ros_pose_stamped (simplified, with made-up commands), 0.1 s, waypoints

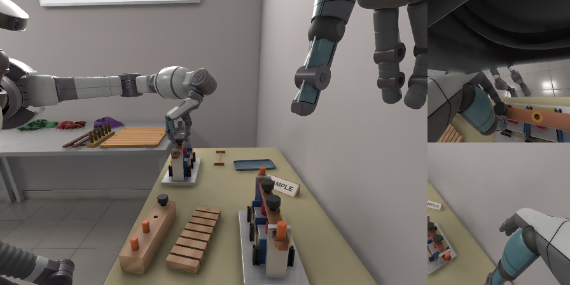R 680 -613 429, 0 0 -100, 100 0 0, 119, tips 21 -14 152, 30 130 154, 6 130 155. L 642 104 173, 0 -1 -100, 99 16 0, 18, tips 22 -31 153, 23 -83 155, 9 -56 78. Base. Camera 446 -784 461, 35 88 -32, 93 -37 -2
right_pose: {position: {x: 0.6801, y: -0.6126, z: 0.4291}, orientation: {x: -0.707, y: -0.707, z: 0.001, w: 0.000}}
right_gripper: {position: 0.1190}
right_thumb: {thumb_x: 0.0213, thumb_y: -0.0136, thumb_z: 0.1519}
right_index: {index_x: 0.0299, index_y: 0.1296, index_z: 0.1536}
right_middle: {middle_x: 0.0057, middle_y: 0.1303, middle_z: 0.1545}
left_pose: {position: {x: 0.6423, y: 0.1045, z: 0.1734}, orientation: {x: 0.647, y: 0.762, z: -0.005, w: 0.004}}
left_gripper: {position: 0.0184}
left_thumb: {thumb_x: 0.0224, thumb_y: -0.0310, thumb_z: 0.1533}
left_index: {index_x: 0.0231, index_y: -0.0832, index_z: 0.1547}
left_middle: {middle_x: 0.0089, middle_y: -0.0563, middle_z: 0.0782}
base: {forward: 0.0000, left: 0.0000, turn_left: 0.000}

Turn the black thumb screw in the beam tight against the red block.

right_pose: {position: {x: 0.6792, y: -0.6111, z: 0.4305}, orientation: {x: -0.707, y: -0.707, z: 0.000, w: 0.000}}
right_thumb: {thumb_x: 0.0212, thumb_y: -0.0135, thumb_z: 0.1519}
right_index: {index_x: 0.0300, index_y: 0.1295, index_z: 0.1536}
right_middle: {middle_x: 0.0057, middle_y: 0.1302, middle_z: 0.1545}
left_pose: {position: {x: 0.6419, y: 0.1058, z: 0.1736}, orientation: {x: 0.623, y: 0.782, z: 0.000, w: 0.000}}
left_gripper: {position: 0.0182}
left_thumb: {thumb_x: 0.0216, thumb_y: -0.0308, thumb_z: 0.1532}
left_index: {index_x: 0.0233, index_y: -0.0823, index_z: 0.1544}
left_middle: {middle_x: 0.0089, middle_y: -0.0564, middle_z: 0.0781}
base: {forward: 0.0002, left: -0.0005, turn_left: 0.000}
